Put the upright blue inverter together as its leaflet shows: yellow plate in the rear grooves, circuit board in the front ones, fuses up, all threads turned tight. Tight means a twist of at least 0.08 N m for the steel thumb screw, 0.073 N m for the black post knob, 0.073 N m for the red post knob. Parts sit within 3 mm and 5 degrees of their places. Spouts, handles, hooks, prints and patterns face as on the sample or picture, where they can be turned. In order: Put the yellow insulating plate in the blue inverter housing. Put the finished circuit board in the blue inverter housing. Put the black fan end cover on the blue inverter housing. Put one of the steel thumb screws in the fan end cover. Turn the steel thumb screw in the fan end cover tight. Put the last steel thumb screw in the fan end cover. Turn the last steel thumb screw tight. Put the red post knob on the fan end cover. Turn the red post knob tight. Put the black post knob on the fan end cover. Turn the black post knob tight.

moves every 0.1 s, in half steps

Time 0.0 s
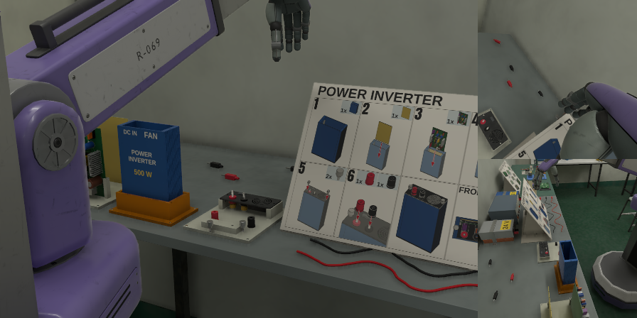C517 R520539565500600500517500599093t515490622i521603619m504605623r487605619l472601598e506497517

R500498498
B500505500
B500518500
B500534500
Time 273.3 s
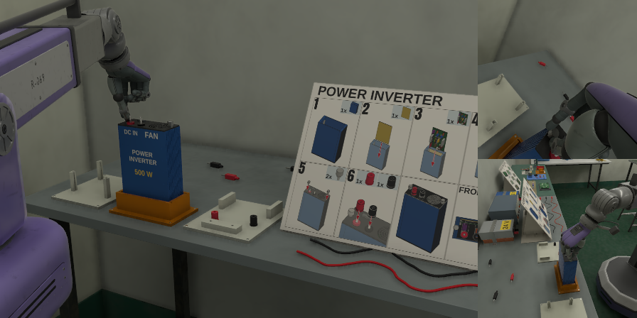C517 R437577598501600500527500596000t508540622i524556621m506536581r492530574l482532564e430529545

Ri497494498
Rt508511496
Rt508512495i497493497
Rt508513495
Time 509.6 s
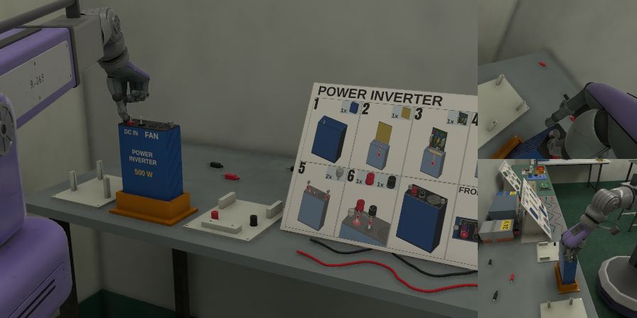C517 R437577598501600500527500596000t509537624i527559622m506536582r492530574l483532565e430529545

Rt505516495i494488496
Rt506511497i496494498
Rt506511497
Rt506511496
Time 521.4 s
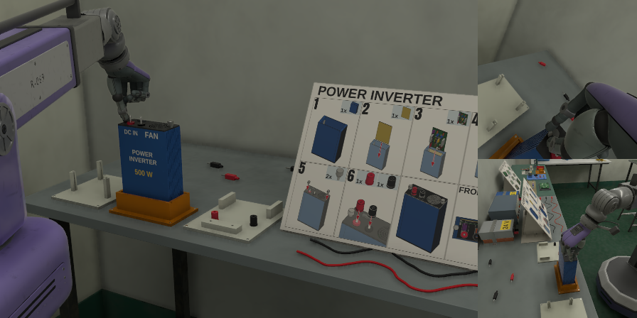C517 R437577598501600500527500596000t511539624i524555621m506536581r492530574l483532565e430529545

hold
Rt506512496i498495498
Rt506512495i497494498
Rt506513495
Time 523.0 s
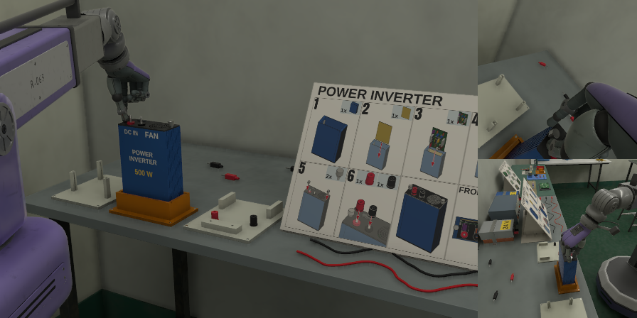C517 R437577598501600500527500596000t509536623i526562622m507535581r492530574l483532565e430529545

Rt498509498i500492498
Rt503514496i495489497
Rt506516496i495488497
Rt506511497i497494498
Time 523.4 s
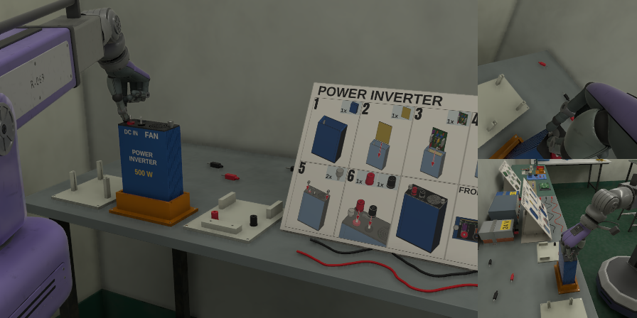C517 R437577598501600500527500596000t511539623i523555621m506536581r492530574l483532565e430529545

Rt506511497
Rt506512496i497494498
Rt506513495
Rt507513494i497493498
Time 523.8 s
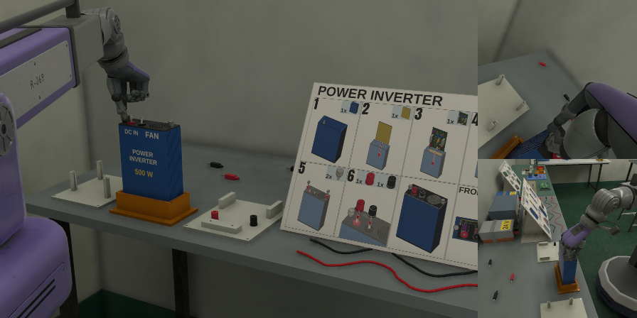C517 R436577598501600500527500596000t514539623i521555621m507536581r492530574l483532565e430529545

Rt507514494
Ri498493498
Rt502511495
hold
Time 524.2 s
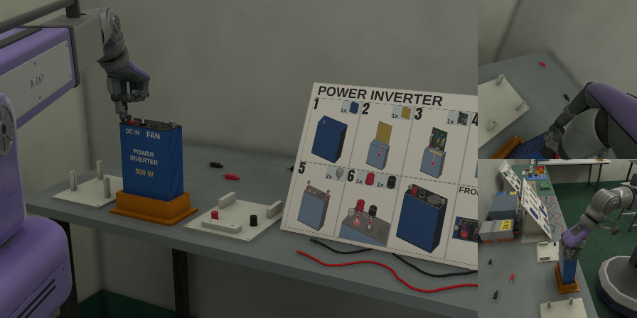C517 R437577598501600500527500596000t518543622i518554620m507535581r492530574l483532565e430529545

Rt498495500i498509502
Rt498492500i498512502
Rt497492500i498512502
Rt494496500i503505501
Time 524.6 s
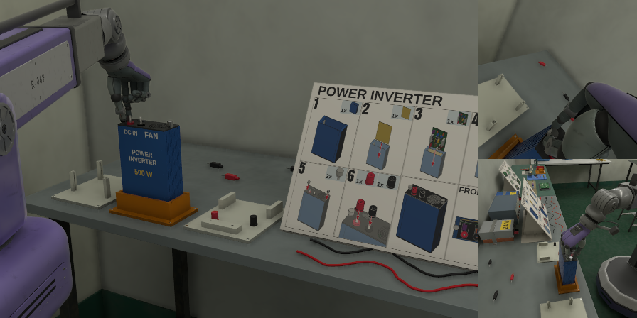C517 R437577598501600500527500596000t516535622i516565623m507535581r492530574l483532565e431529545

Rt490501500i508499500
Rt488504500i510496500
Rt491506500i507494499
Rt495508499i502493498
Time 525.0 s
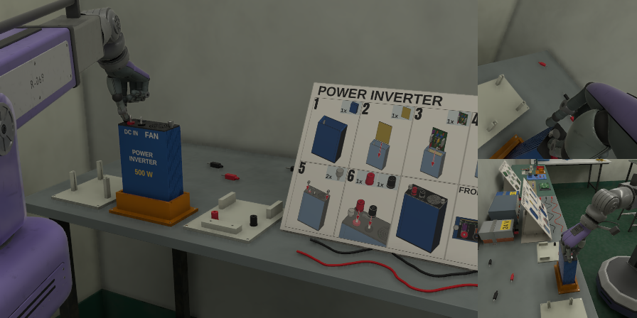C517 R437577598501600500527500596000t509538623i527560622m506535581r492530574l483532565e430529545

Rt502511498i497490498
Rt505515496i495488496
Rt507511497i496493498
hold
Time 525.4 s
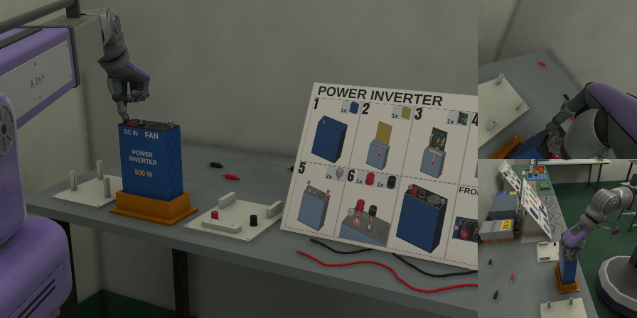C517 R437577598501600500527500596000t511539623i523555621m507536581r492530574l483532565e430529545

Rt506511496
Rt506512495i497494498
Ri497493498
Rt507513494i497493497
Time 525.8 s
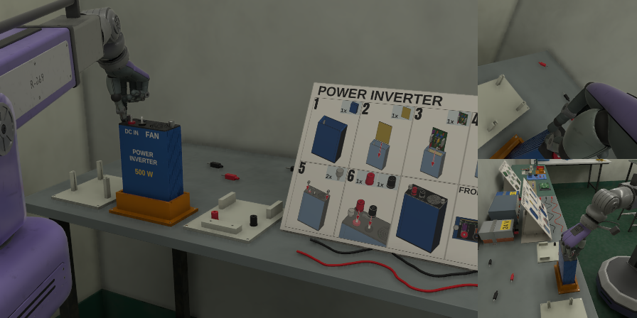C517 R436577598501600500526500596000t516541622i520555621m507535581r492530574l483532565e430529545

hold
Ri498493498
hold
Rt498495501i498507502
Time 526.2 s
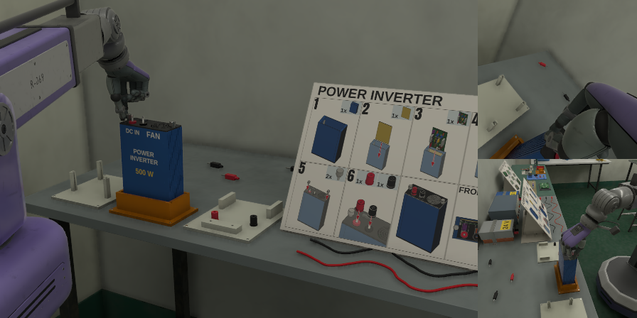C517 R437577598501600500527500596000t518543621i517554621m507535581r492530574l483532565e430529545

Rt498492501i498511502
Rt498492501i498512502
Rt496495500i501506501
Rt491499500i506501501
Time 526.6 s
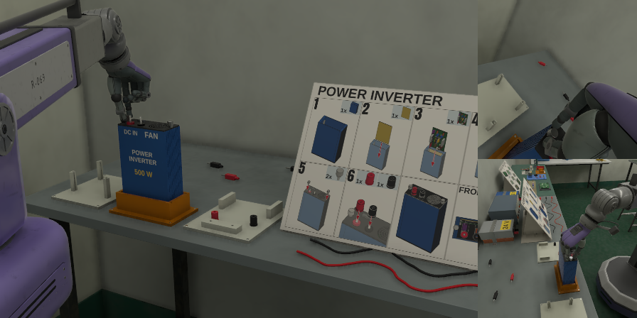C517 R437577598501600500527500596001t515535622i517566623m507535581r492530574l483532565e431529545

Rt488503500i510497500
Rt489506500i510494499
Rt493507499i505493499
Rt499510498i499491498
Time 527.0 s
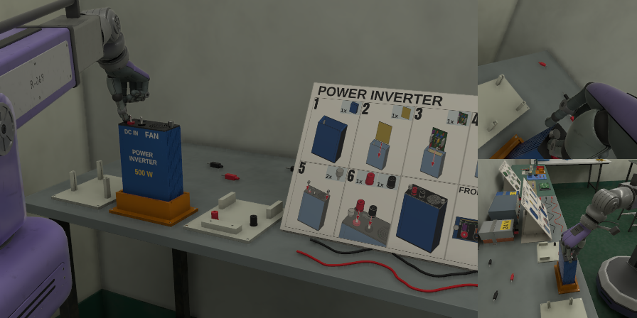C517 R436577598501600500527500596000t509537623i527559622m506536582r492530574l483532565e430529545

Rt504515496i495488497
Rt506516495i495489496
Rt507511497i497495498
Rt506511496i497495498
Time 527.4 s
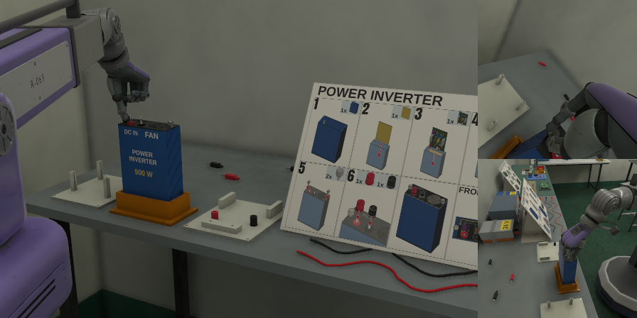C517 R437577598501600500527500596000t512539623i523555621m506536581r492530574l483532565e430529545

hold
Rt506512495i497494498
Rt506513494i497493498
Rt505512494i497493498
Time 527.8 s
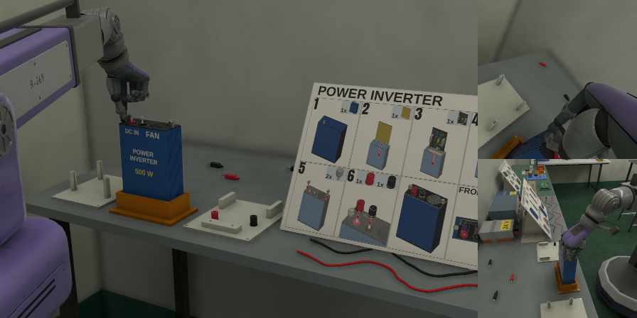C517 R436577598501600500527500596000t518542622i519555621m507535581r492530574l483532565e430529545

hold
Rt502510495
hold
Rt498505497i499499499
Rt498496500i498507502
Rt498492501i497512502
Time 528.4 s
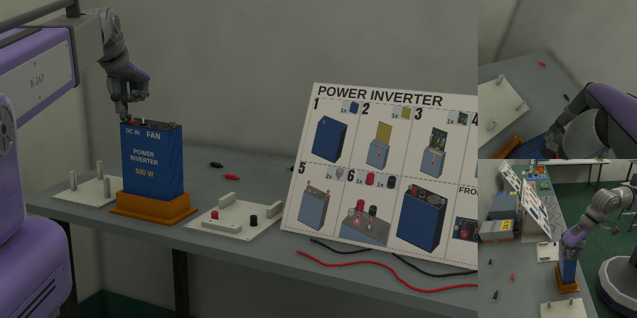C517 R437577598501600500527500596000t518542621i517555621m507535581r492530574l483532565e430529545

Ri498511502
Rt498495501
Ri500502500
Rt499499500
hold
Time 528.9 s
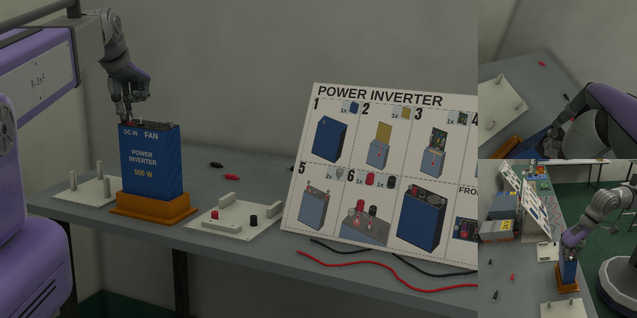C517 R437577598501600500527500596001t516534622i515566623m507535581r492530574l483532565e431529545

Rt500499500i500499500m500501503r499501502l500500503
Rt499497500i500498500m500502506r499502503l499501506
Rr499501502l499500502
Rt499503500i500497499r500501501l500501503
Rt500505500i501495499
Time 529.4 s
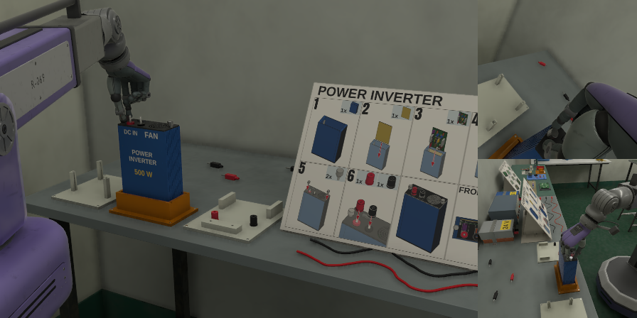C517 R437577598501600500527500596002t515533622i516564622m507537587r491531577l482532569e430529545

Ri500499500
Rt500504500i499506501
Rt500504500
Rt500502500
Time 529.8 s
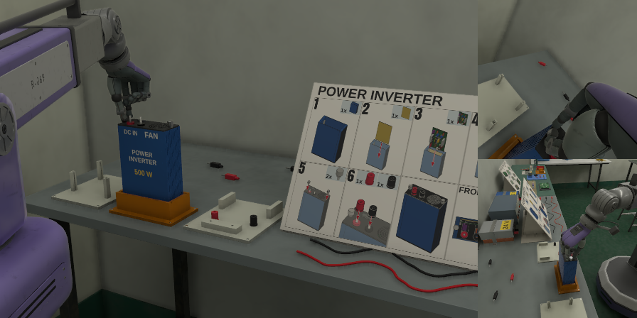C517 R437577598501600500527500596000t515537622i515567623m507537587r492532578l482533570e430529545

Rt501503498i501494499m500499499r500499499
Rt501508496i502488498m500498496r500499496l500499498
Rt501511495i502486497m500498496l501499496
Rm500498496r500499496
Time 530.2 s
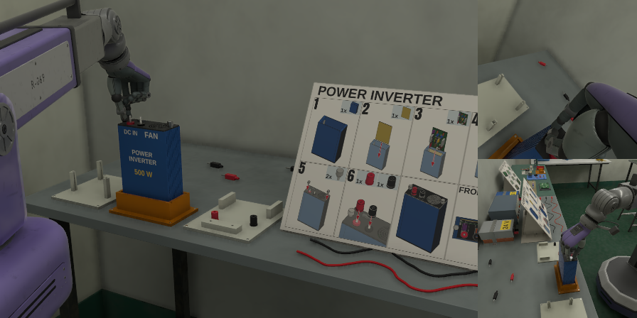C517 R437577598501600500527500596000t515539621i516562622m507535584r492531575l483532567e430529545

Ri501491498m500498496r500499496l502499496
Rm500498496r500499496l501499496
Rm500498496r500499496l501499496
Rm500499496r500499496l501499496
Rm500499496r500499496l501500497
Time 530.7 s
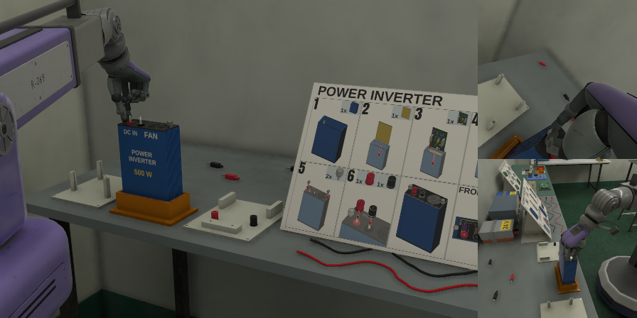C517 R437577598501600500527500596000t515539621i516562622m506533579r492529570l484530560e430529545

Rm500499496r500499496l500500498
Rm500499496r500499496l500501498
Rm500499496r500500496
Rm500499496r500500496l500501499
hold
Rm500500497r500500497
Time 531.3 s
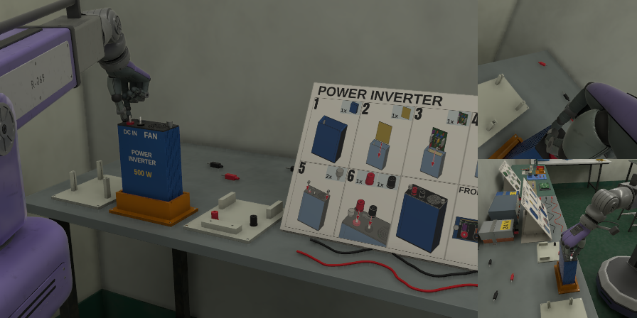C517 R437577598501600500527500596000t515539621i516562622m507532571r492529564l483531557e430529545

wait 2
Rt501506497i501494498m500500503r500500502l500500502
Rt500496500i500504500m500500504r500500504l500500503
Rt498496500i501505500m500501505r500501505l500500504
Rt495497500i505503500m500501504r500501504
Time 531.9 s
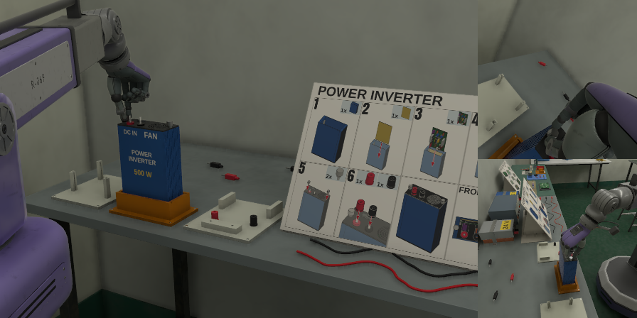C517 R437577598501600500527500596000t515536621i516565622m507532575r492529568l483531559e430529545

Rt491501500i509499500m500501504r500501503l500500503
Rt490505500i510495500r500500502
Rt493506500i506494500m500501502r500500502
Rt499508499i500493499m500501502l500501502
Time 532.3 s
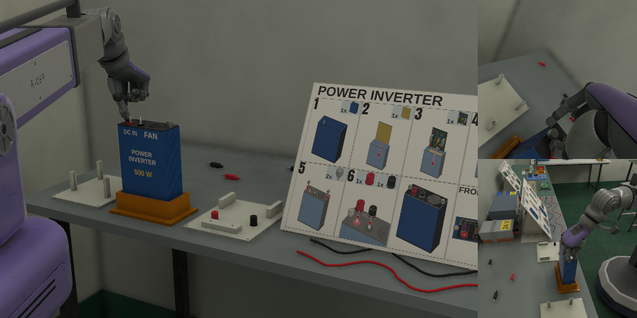C517 R437577598501600500527500596000t506538622i527562622m507534579r492529572l483531562e430529545

Rt505512498i496489498r500500502
Rt508515496i495488496m500499502
Rt509510498i496493498
Rt509510497
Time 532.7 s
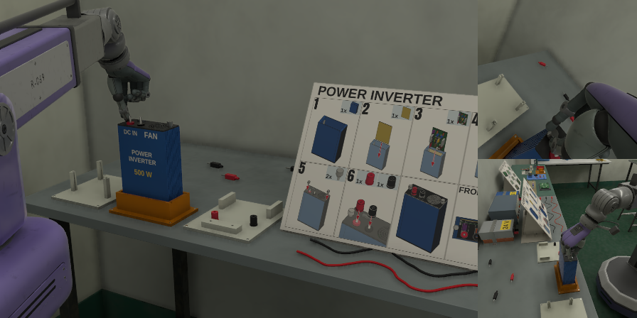C517 R437577598501600500527500596000t508540622i523556621m507535579r492529573l483532564e430529545

Rt509511496i497494498m500499503r499501501l500500501
Rt509512495
Ri497492497
Rt507513494i497492497
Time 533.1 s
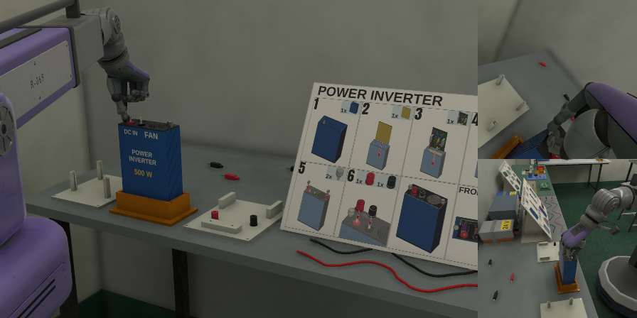C517 R436577598501600500526500596000t512539622i521557622m507535580r491530574l483532564e430529545

Rt508513494i497491497
hold
hold
Rt497495501i498508502
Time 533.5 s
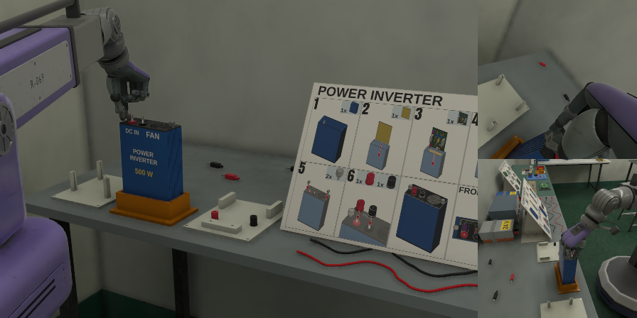C517 R437577598501600500527500596000t519543620i517554621m507534581r491530574l483532564e430529545

Rt498492501i498511502
Rt497492501i498511501
Rt495495500i502506500
Rt490500500i507501500
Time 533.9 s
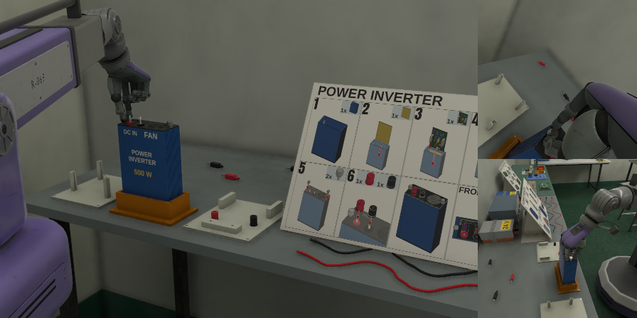C517 R437577598501600500527500596000t515535621i516566623m507534582r491530574l483532564e431529545

Rt488504500i510497499
Rt489505500i509495499
Rt496506499i504493499
Rt502510498i498490498
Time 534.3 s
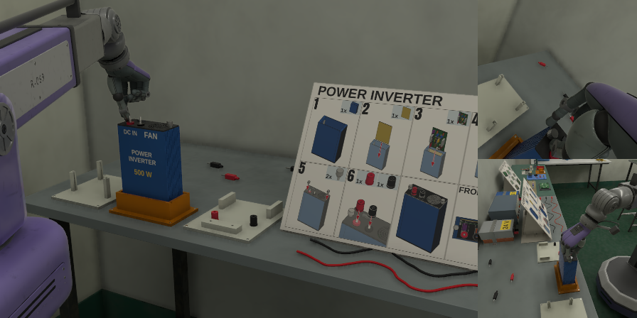C517 R437577598501600500527500596000t506538622i527561622m507535582r491530574l483532564e430529545

Rt507514497i495487497
Rt509511498i495492498
hold
Rt508511496
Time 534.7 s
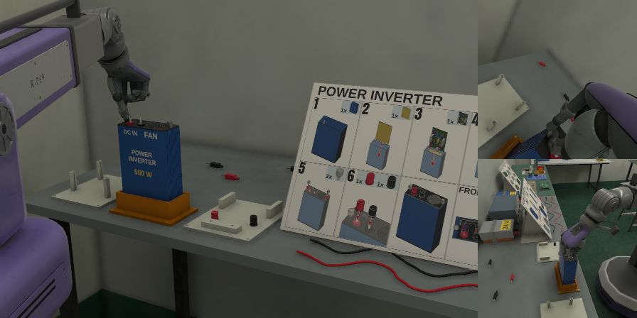C517 R437577598501600500527500596000t509539623i523556621m507536582r491530574l483532564e430529545

Rt509512496i498494498
Rt508513495i498493498
Rt508513494i497493497
Rt508514493i497492497
